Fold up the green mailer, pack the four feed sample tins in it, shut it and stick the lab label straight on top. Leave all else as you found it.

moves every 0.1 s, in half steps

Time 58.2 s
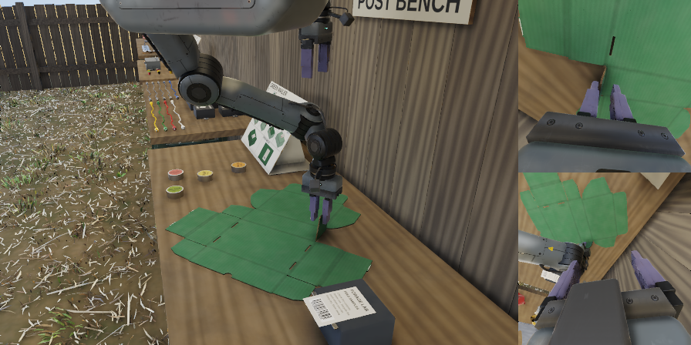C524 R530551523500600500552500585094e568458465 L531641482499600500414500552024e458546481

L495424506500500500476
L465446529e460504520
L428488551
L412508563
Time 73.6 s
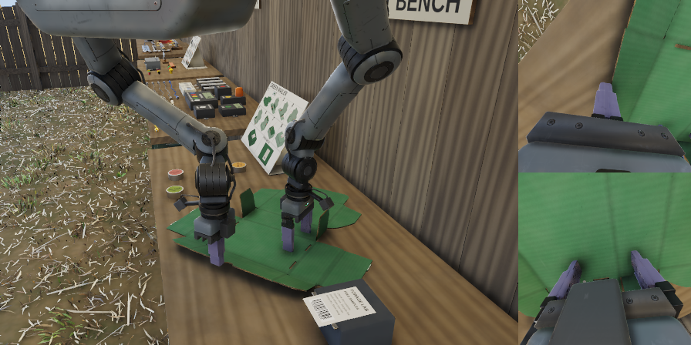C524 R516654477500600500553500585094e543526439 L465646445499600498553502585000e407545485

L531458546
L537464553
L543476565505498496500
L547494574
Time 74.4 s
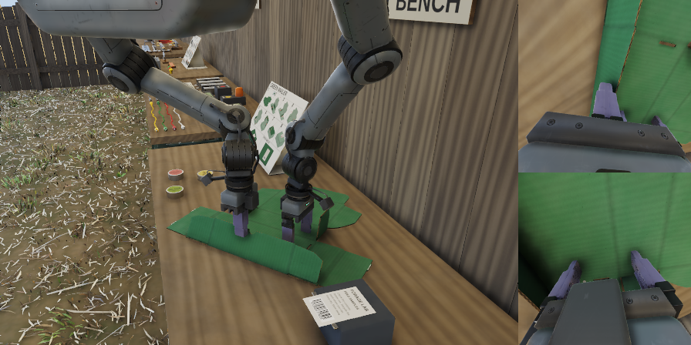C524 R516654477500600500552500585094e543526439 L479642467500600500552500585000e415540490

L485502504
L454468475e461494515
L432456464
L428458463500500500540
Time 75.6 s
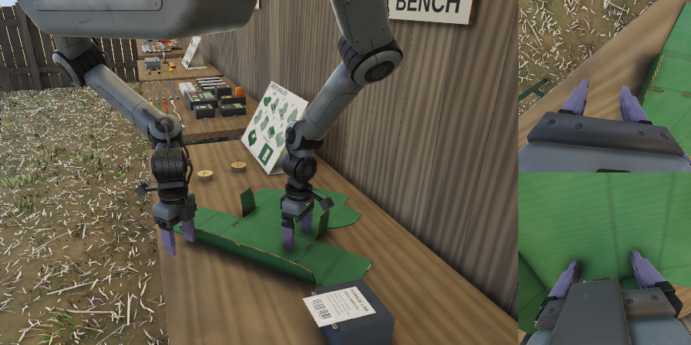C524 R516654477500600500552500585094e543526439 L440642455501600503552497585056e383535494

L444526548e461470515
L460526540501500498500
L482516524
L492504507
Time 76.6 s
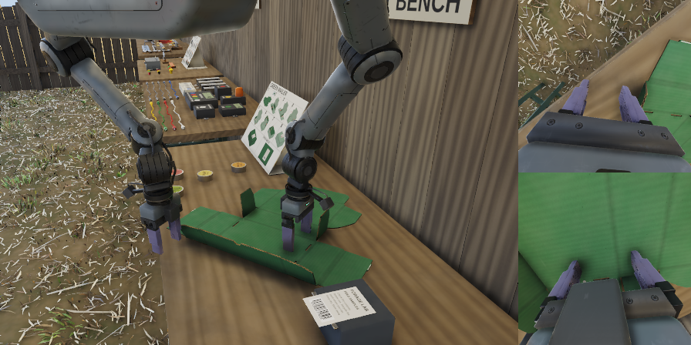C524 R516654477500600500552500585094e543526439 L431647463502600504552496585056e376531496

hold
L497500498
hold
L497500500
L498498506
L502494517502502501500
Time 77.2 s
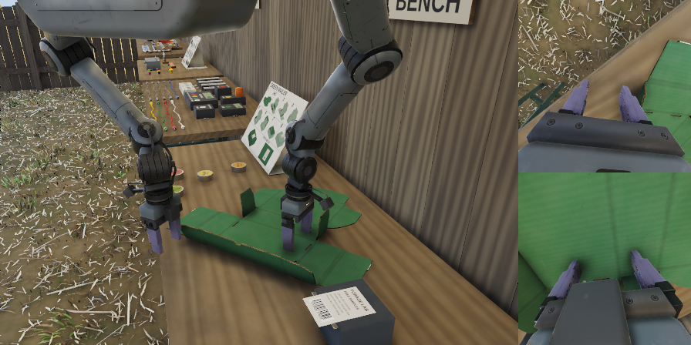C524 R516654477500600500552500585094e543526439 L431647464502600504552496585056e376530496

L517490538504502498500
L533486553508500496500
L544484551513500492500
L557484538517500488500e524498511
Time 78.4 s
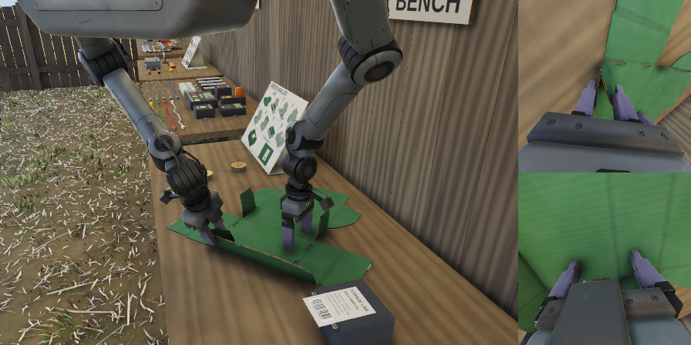C524 R516654477500600500552500585094e543526439 L463642466522591535548459577027e398537495

L496502499500500500474
hold
hold
hold
L498500503502500501497
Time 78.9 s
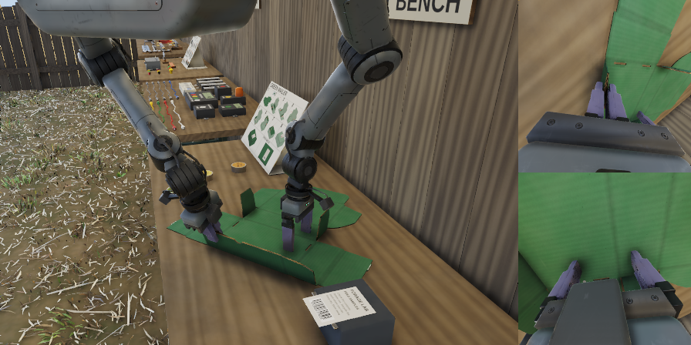C524 R516654477500600500552500585094e543526439 L462643466522591534548459578010e398537495

L498500503502500501497
L498500503502502501497
hold
hold
L499500504502500501512
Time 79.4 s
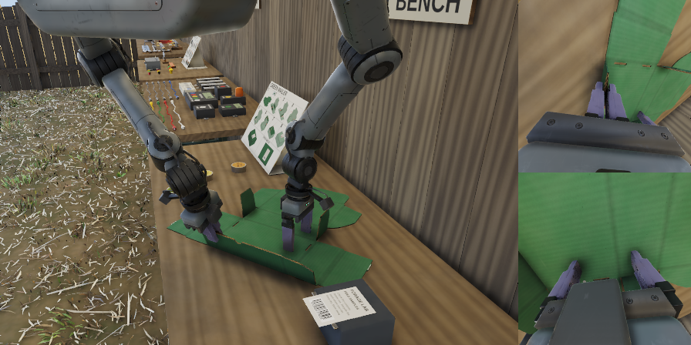C524 R516654477500600500552500585094e543526439 L462643465521591534548460578010e397537495

hold
hold
hold
hold
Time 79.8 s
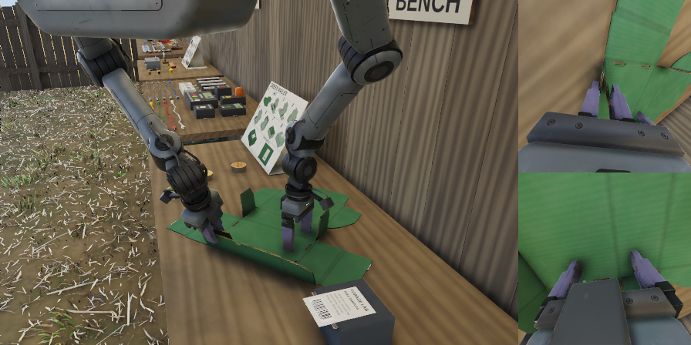C524 R516654477500600500552500585094e543526439 L463642466521591535548459578022e397537495

hold
L490482493e503490512
L483448479e491480521
R498498486500498500462 L495438484498508503540e474484515
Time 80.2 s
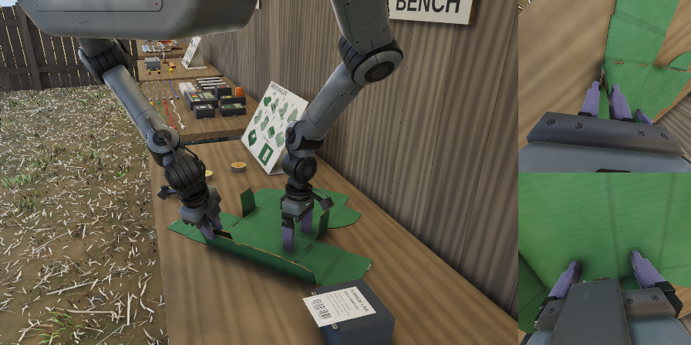C524 R516654477500600500552500585094e543526439 L462639465521591535548459577022e397535498

R496462472 L518460506494522508540e466496499
R497432455501500498500e575462481 L541482526493532512540
R499426439 L546494535492536514540
R494436422 L543502533492534514540
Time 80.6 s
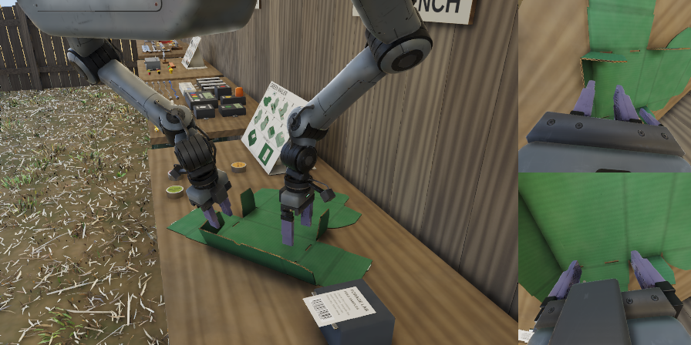C524 R515644470501600501552499585094e556520435 L467631467520594528564466569036e392535497

R489442419500500500500 L537508531491534516540
R492444418 L539516532491534516537
R490446417e545476471 L537526533492534514500
R488464413500500500500e533486473 L532532527492534514500
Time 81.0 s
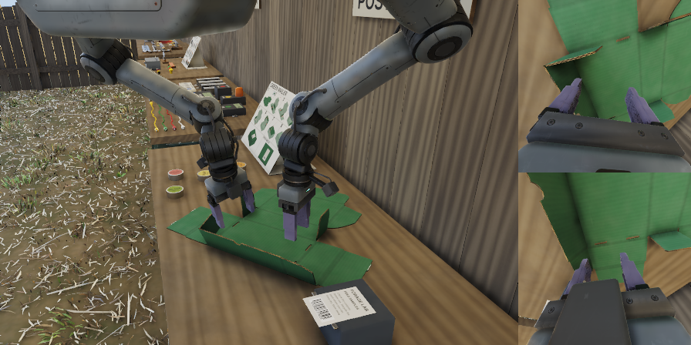C524 R513630450501600501552499585056e568515428 L476635475515598515585480549088e401536497

R486494409501500498500e521508466 L527536523492534514500
R485520404e514532448 L520542513490534513500
R483532404500502500500e513542437 L514546505490534513500
R485538408e509546429 L504548498492534514500
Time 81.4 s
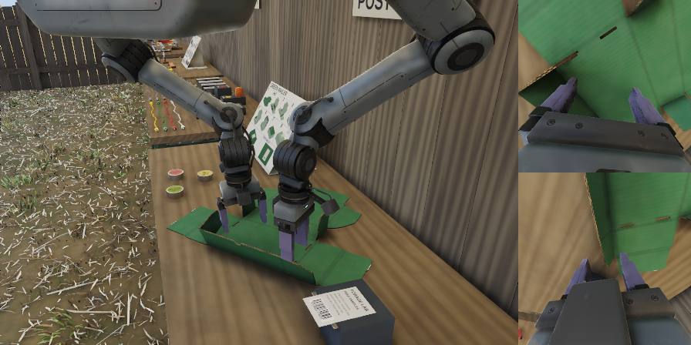C524 R509632429502600502553498585056e572520417 L481644479507600505596492525094e414535496

R488542410e506544426 L500552493492534514500
R496548436503500500500e502538431 L499550492494526511500
R511556476e496526459 L498544496498512506500
R515546504 L499532502
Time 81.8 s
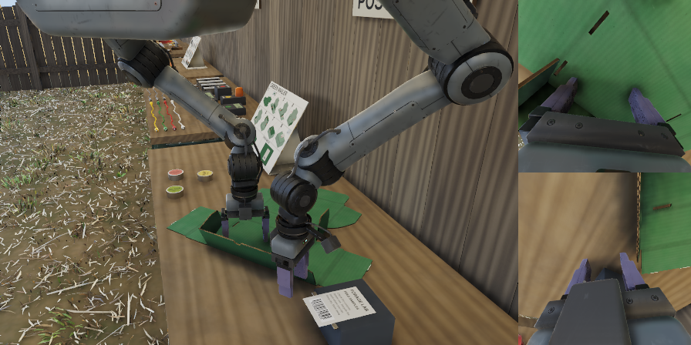C524 R509643416502600503553497585056e572528404 L481654477500600500600500507093e424537491

L498518503500500500500
R502504501
hold
hold
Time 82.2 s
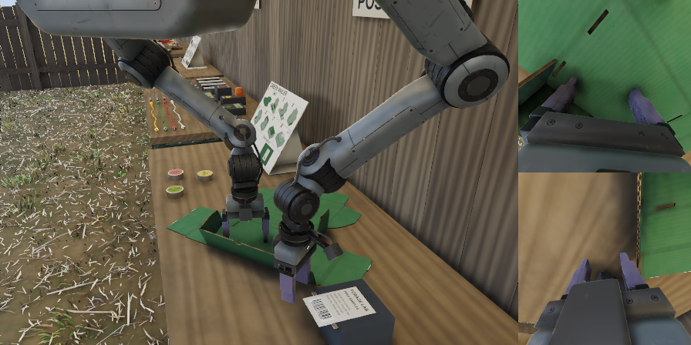C524 R510646417502600503553496585056e571529404 L481654477500600500600500507093e424537491

hold
hold
R503498500
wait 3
R500504497
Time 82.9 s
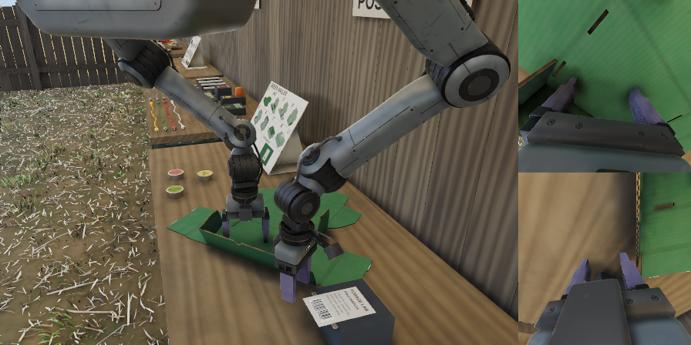C524 R510645417502600503553496585056e571529404 L481654477500600500600500507093e424537491

R503506500501500498500
R517498523505500496500
R530488553509500494500
R526484568512500491500
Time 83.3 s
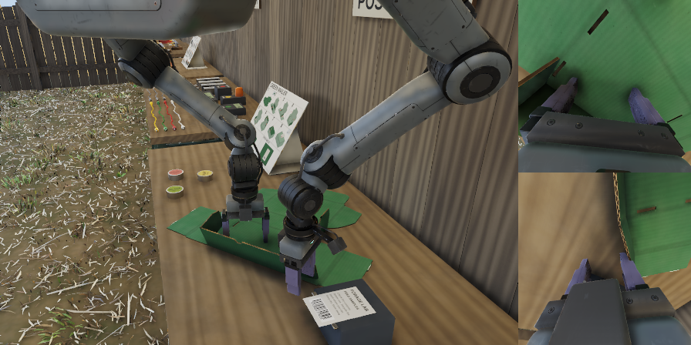C524 R514645424505600508553491584055e572527405 L481654477500600500600500507093e424537491

R511484568516500489500
R486484568521500489500e480506533
R466486562524500485500e465516539
R448492551524500485500e451528538
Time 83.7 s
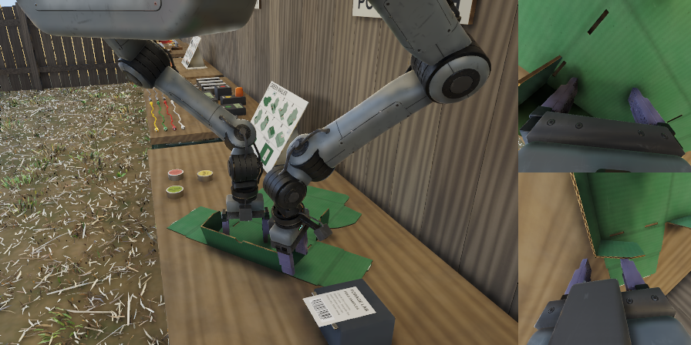C524 R509642438515596523551473581055e568529411 L481654477500600500600500507093e424537491

R440500540522500487460
R441504531518500489460
R447504523512498491460
R470502513505498496460
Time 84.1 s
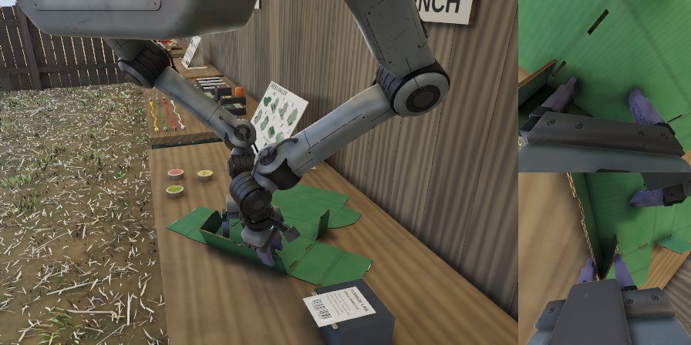C524 R498642444521592534548460578034e556536417 L481654477500600500600500507093e424537491

R490502503501500498473
hold
hold
hold
hold
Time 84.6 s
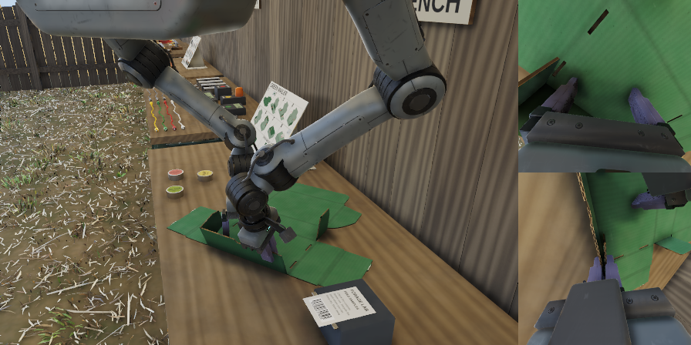C524 R497643444522592534549460578010e555537417 L481654477500600500600500507093e424537491

R504500505500498500497
hold
hold
R502500504503500500513
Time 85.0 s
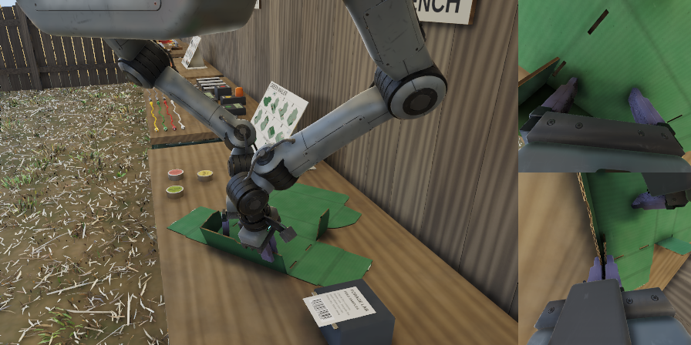C524 R497643444521592533549461578009e555537416 L481654477500600500600500507093e424537491

hold
hold
hold
R502500504
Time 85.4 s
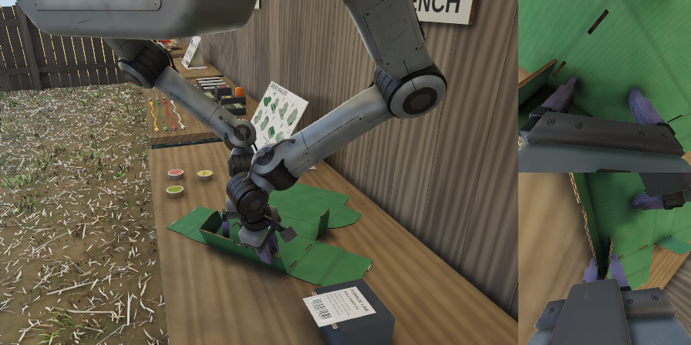C524 R497642444522592534549460577022e555537417 L481654477500600500600500507093e424537491

hold
R500496500500498500540
R494464488500500500540
R493434477500500500540
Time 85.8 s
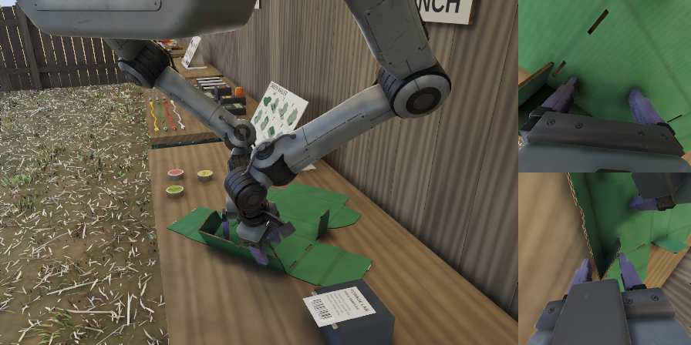C524 R496637443521592534549460578058e556536416 L481654477500600500600500507093e424537491

R518436493496500502540
R549454525491500506531e551482453
R565470544488500506500
R563480553491498506500
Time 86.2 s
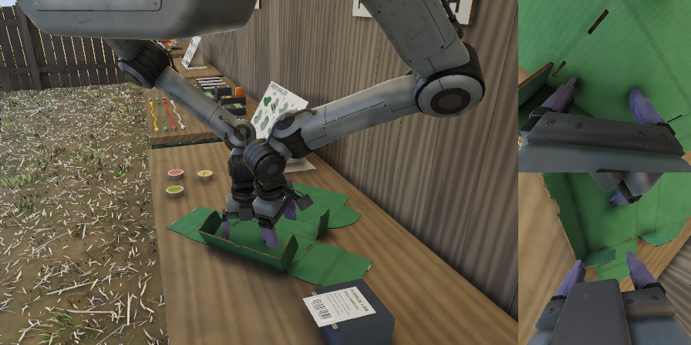C524 R506628449518594528550467580085e566533406 L481654477500600500600500507093e424537491

R558490556491498506500
R554496564490500507500
R550500566488500506500e503484525
R550500566489500504500e502482534
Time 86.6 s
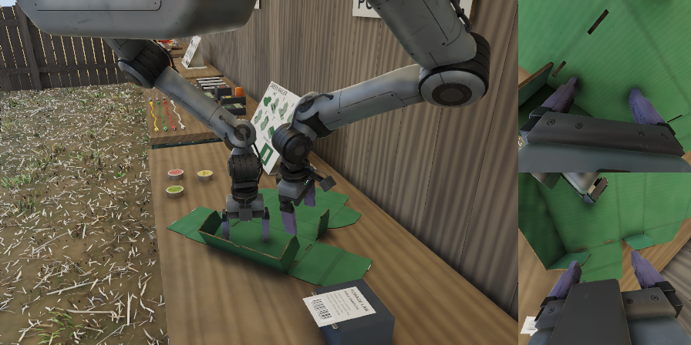C524 R517627463513597521550476583094e569530407 L481654477500600500600500507093e424537491

R550498566491500506500e500484533
R552500564490500507500e497484533
R550502566490500507500e491484538
R548508562491500506500
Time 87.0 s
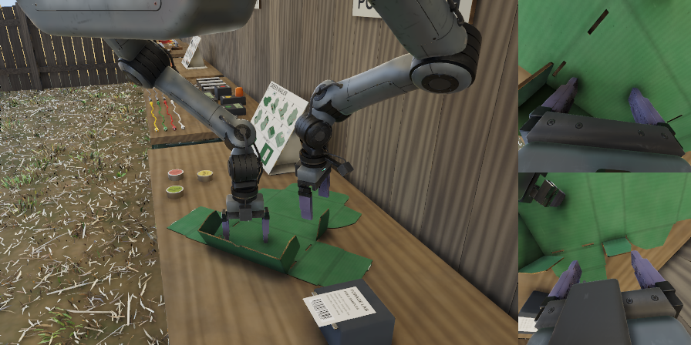C524 R528627477508599513551485584094e568526415 L481654477500600500600500507093e424537491

R546526552491500506500
R539544542491498506500
R521564521493498502500
R506576502
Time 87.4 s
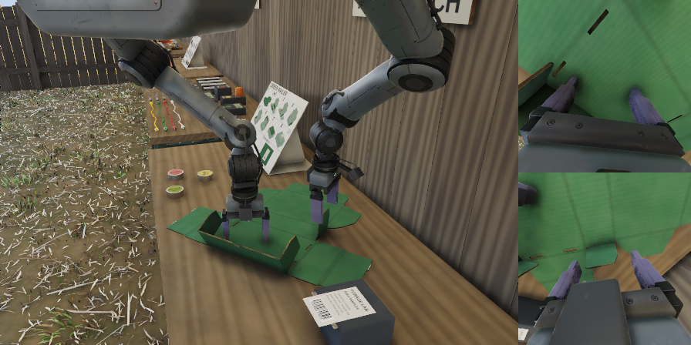C524 R535639484505600507551492586094e561527423 L481654477500600500600500507093e424537491

R496568489
R495546486
R494518485500500500500
R492498481499500502500
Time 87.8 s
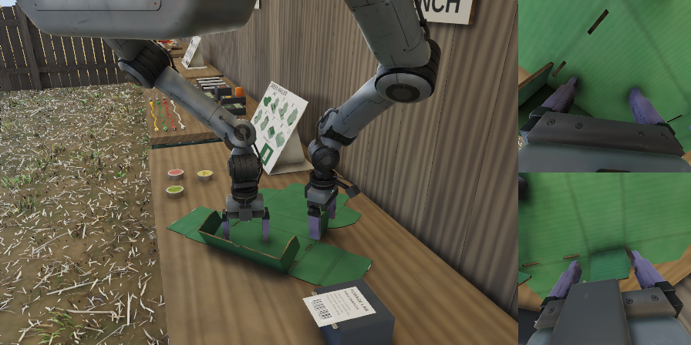C524 R533646481505600507551492586094e556532423 L481654477500600500600500507093e424537491

R491478483495500504500
R490468480491500506500
R482464474487498508500
R479464464486498509500
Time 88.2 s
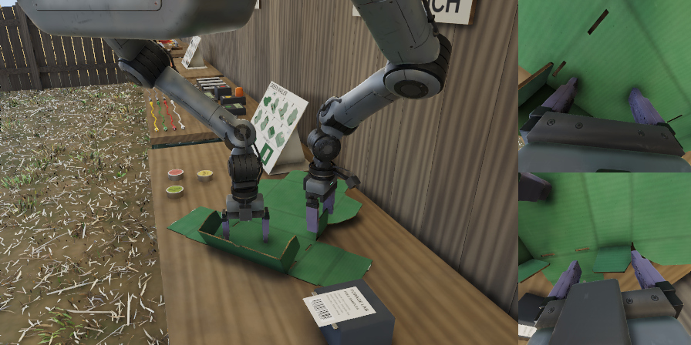C524 R530639478500600500551499586094e559530422 L481654477500600500600500507093e424537491

R474468458484498508500
R469474449483496509500e509492502
R464482445482496511500
R466488442480496510500
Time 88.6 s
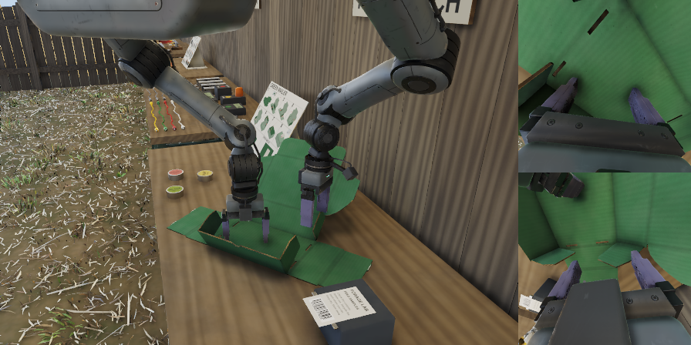C524 R525632469495599490549511587094e562528421 L481654477500600500600500507093e424537491

R463498439480496510500
R463506437482498511500
R464516438483498509500
R468520446484498508500
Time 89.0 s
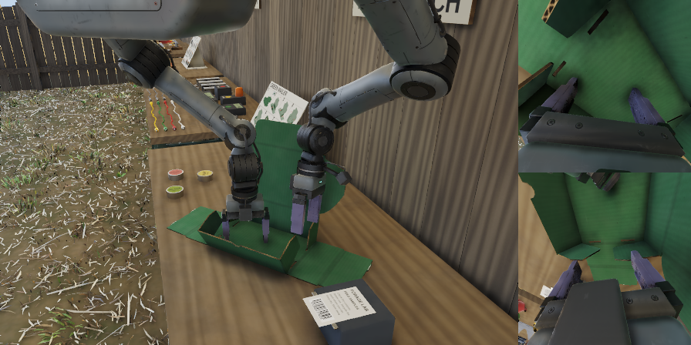C524 R518632459490598481547521586094e561530419 L481654477500600500600500507093e424537491

R479516464
hold
hold
R497510498508506496491
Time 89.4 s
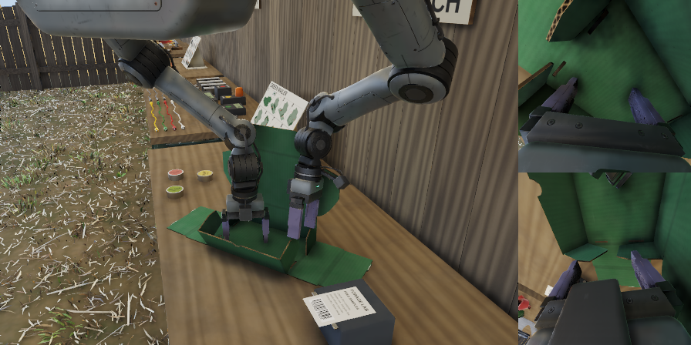C524 R516634456489597479547524585093e560531418 L481654477500600500600500507093e424537491

R494514501516512492480
R499512502509508494500
R504508505501504498469
R505510506500502500500
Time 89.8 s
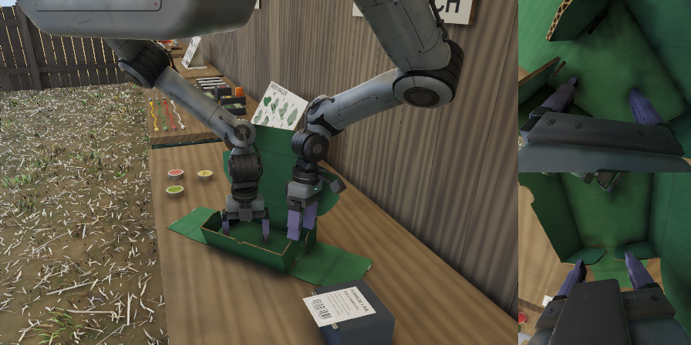C524 R516635457492599486552516584067e562532415 L481654477500600500600500507093e424537491

R505510504500500500478
R505508504501500498500
R505506506504502498490
R507508508508502496500
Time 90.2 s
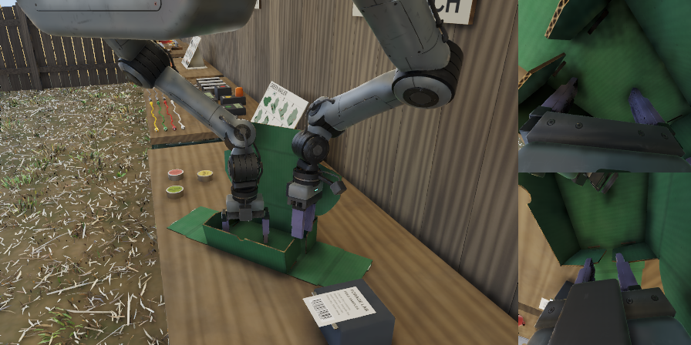C524 R517636458493599488552514584041e561532415 L481654477500600500600500507093e424537491

R505508506509500494500
R507510508512500491500
R507512508514502491500 L496510502502502501460
L499478502502508501460
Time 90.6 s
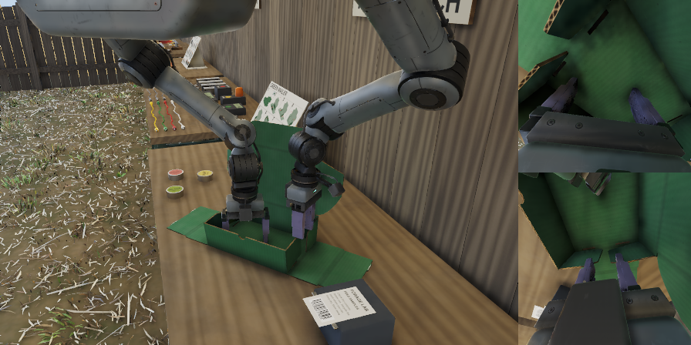C524 R517637460499600497553503585040e563533413 L481654477500600500600500506094e424537491

L500438500500514500460
L502406501500518500460
L492404507500520500460
L470422520500520500460
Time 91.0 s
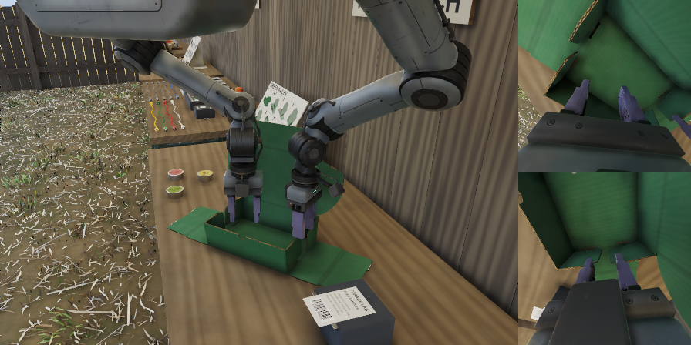C524 R517637460499600498553503585041e563533412 L480635478500600500600500492053e419531499

R503512502500500500500 L442444534500522500460
L425468543500522500460e433460542
L415490549499520502460
L414502550499518502471
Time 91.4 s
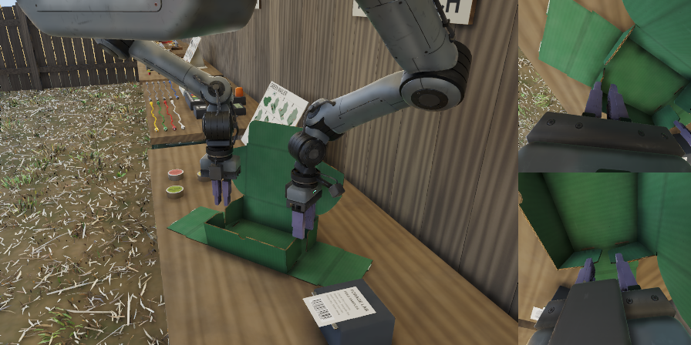C524 R518637460499600498553502585041e563533412 L463630487500600500597500476008e405522508

L412506549500518500500
L417514550500518500500
L420528549500518500500
L426542544500518500500
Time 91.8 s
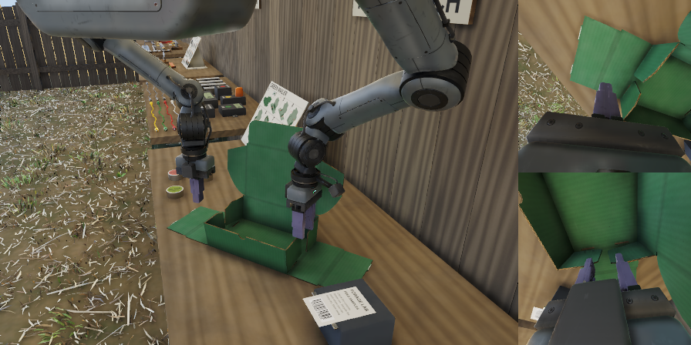C524 R518637460499600498553502585041e563533412 L445634498500600500593500463000e389517510

L429554541500518500500
L433558542501518498500e479502494
L436558542500518500500
L445552536500516500500
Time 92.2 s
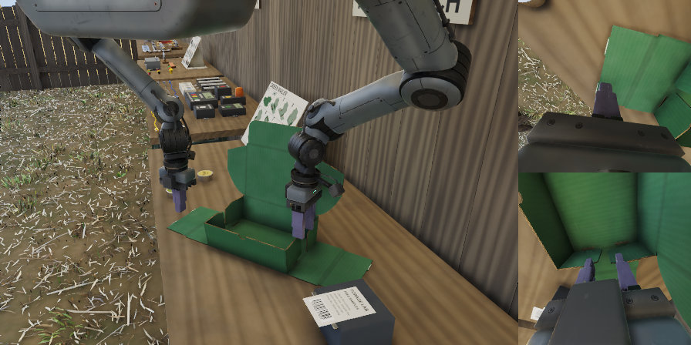C524 R518637460499600498553502585041e563533412 L431647507500600500587500451000e384518509

L455542529500512500500
L474524518
hold
L500500500
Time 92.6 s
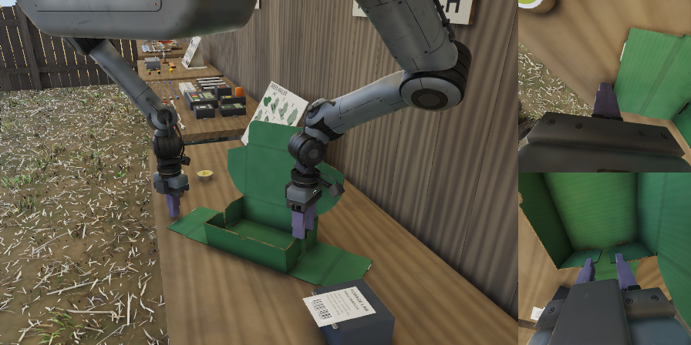C524 R518637460499600498553502585041e563533412 L426651510500600500585500447000e384519508

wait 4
L500500503
hold
hold
hold
R502516501500500500487
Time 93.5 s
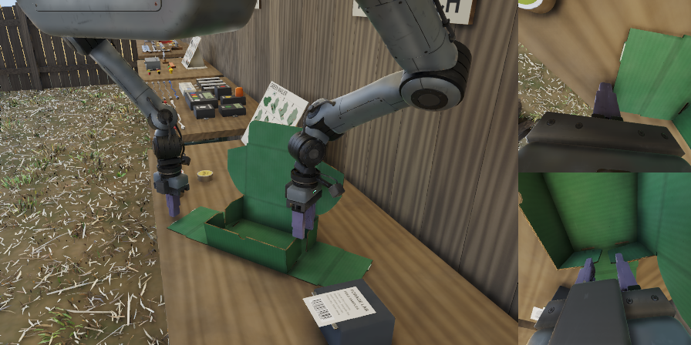C524 R518637460499600498553502585040e563533412 L426651510500600500585500448000e384519508

R502522501
R502522501
hold
hold
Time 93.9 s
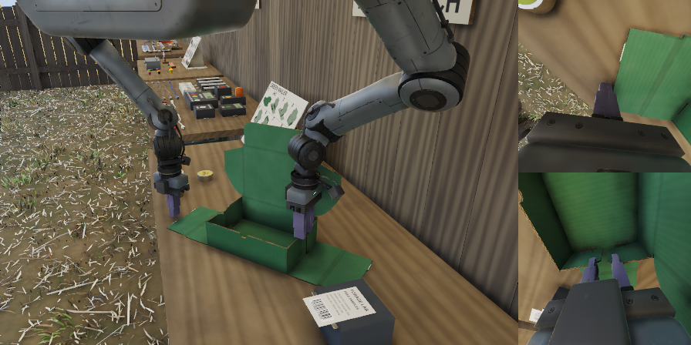C524 R518638460499600498553502585026e563533412 L426651510500600500585500448000e384519508

hold
hold
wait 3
L502516501501502498500
L503530500
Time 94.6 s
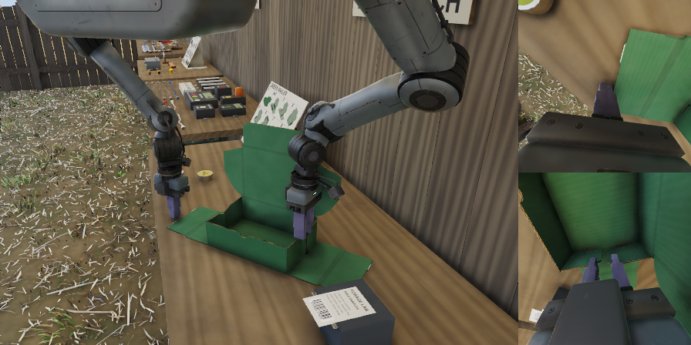C524 R517638460499600498553502585026e563533412 L427652510500600500585500447000e384520507

L505522496
L508504496
R499500502 L497504500500500500510
L498502499500500500505
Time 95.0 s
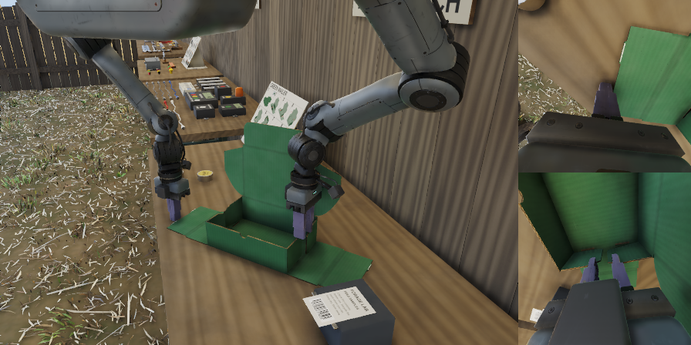C524 R517637460499600498554502584027e563533412 L427655509500600500585500447000e385522507

hold
hold
hold
L503500500
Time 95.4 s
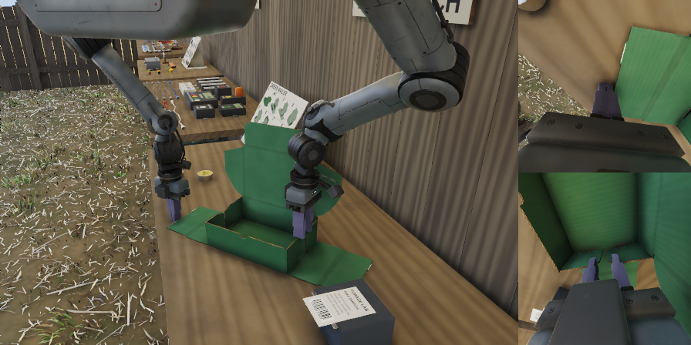C524 R517637460499600498553502585027e563533412 L427655510500600500585500447000e385522507

R501508498 L504502498
R503514500 L515502494
R504520501 L518502489
L514500491
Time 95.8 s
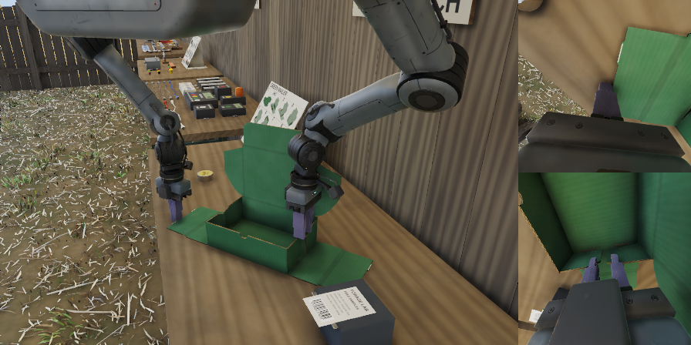C524 R517638460499600498553502585025e563533412 L428655509499600501585501447000e387522506

L514496491
L514486491
L511476496
L509468494
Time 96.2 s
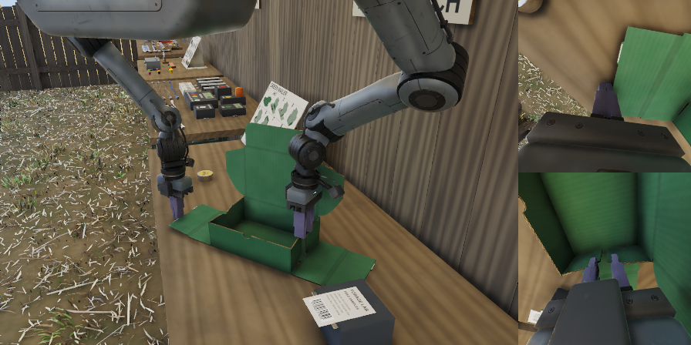C524 R518638461499600498554502584026e563533413 L429651508499600501585501447000e386521507

L514460491
L520454487
L528454483
L537458478
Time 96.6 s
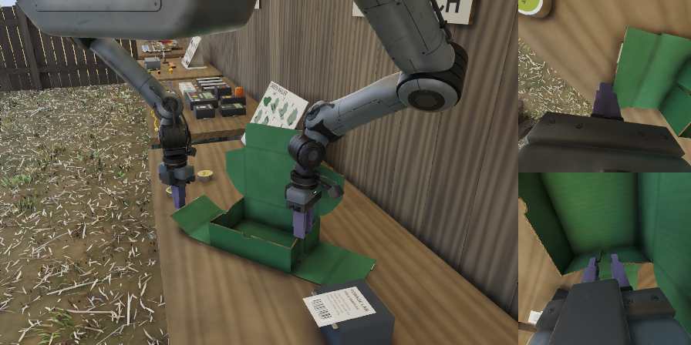C524 R517638461499600498553502584026e563533413 L432642506499600501585501447000e383516510

L542464474
L545476471
L542486474
L541496473
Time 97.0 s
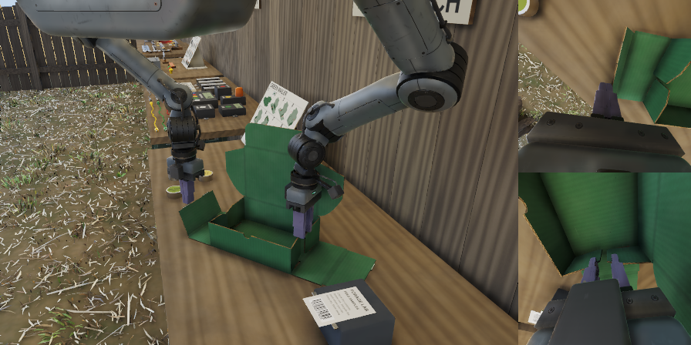C524 R517638461499600498553502584026e563533413 L440636502499600500585501447000e386515511

L541498473498500499540
L541486473498500499540
L537474475501500498540
L531470479500500500540e520492507
